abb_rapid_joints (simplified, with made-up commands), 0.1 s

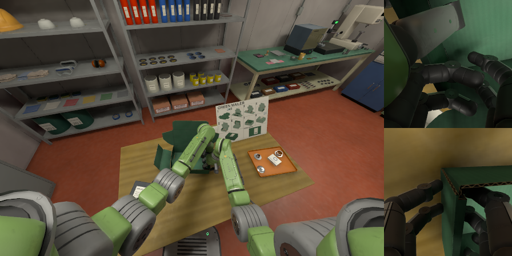R joints -8 -18 54 59 154 114 58, 459 -95 29, 1 21 -98, -5 98 20, 7, tips 19 -13 144, 18 10 143, -18 9 143, -18 -13 143. L joints -30 23 22 51 38 -109 -43, 539 -85 54, 7 -10 -99, 31 95 -7, 0, tips 18 33 146, 18 22 98, -18 23 98, -18 33 147. Torso joints 791. Base. Camera 102 3 816, 66 1 -75, 2 -100 0
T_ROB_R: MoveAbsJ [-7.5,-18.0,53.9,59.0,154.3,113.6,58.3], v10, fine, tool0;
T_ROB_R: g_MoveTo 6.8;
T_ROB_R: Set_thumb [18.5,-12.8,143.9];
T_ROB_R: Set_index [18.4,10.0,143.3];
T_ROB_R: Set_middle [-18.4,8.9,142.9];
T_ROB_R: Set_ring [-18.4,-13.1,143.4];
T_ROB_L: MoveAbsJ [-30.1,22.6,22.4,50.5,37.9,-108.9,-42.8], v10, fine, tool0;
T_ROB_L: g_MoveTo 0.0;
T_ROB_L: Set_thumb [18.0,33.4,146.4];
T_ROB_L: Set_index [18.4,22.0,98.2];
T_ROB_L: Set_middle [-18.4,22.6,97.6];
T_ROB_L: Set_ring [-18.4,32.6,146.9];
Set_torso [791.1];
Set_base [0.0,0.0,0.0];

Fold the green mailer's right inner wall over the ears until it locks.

T_ROB_R: MoveAbsJ [-7.5,-17.7,53.9,58.9,154.3,113.7,58.3], v60, fine, tool0;
T_ROB_R: g_MoveTo 0.0;
T_ROB_R: Set_thumb [18.5,-11.5,143.2];
T_ROB_R: Set_index [18.4,3.9,141.0];
T_ROB_R: Set_middle [-18.4,4.4,140.9];
T_ROB_R: Set_ring [-18.4,-8.0,142.4];
T_ROB_L: MoveAbsJ [-30.0,22.8,22.6,50.2,37.8,-108.8,-42.9], v300, fine, tool0;
T_ROB_L: Set_thumb [18.1,33.0,146.3];
T_ROB_L: Set_index [18.4,19.5,105.4];
T_ROB_L: Set_middle [-18.4,16.4,108.7];
T_ROB_L: Set_ring [-18.4,32.9,147.0];
Set_torso [788.7];
